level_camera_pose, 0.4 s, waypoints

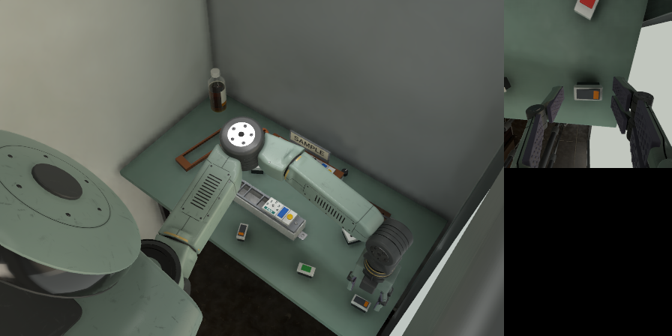R 253 1065 435, 0 100 0, 84 0 -54, 62. Base. Camera 1130, -1 80 60, 100 1 0
R563766359500600500584500446062 B500500500

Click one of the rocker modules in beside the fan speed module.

R563772359
